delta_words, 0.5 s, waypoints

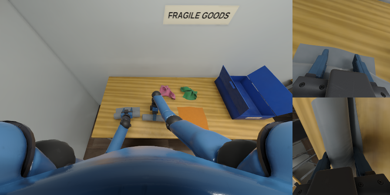R 76 869 327, -4 83 -56, 7 56 82, 55. L -176 852 399, -8 57 81, 100 0 9, 60. Base. Head 0 58. Camera 902, 0 85 53, 100 0 0

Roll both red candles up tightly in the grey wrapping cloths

R right 1 down 4 near 1 tipaway 0 close 9 L left 2 down 8 away 20 tipaway 0 B500500500
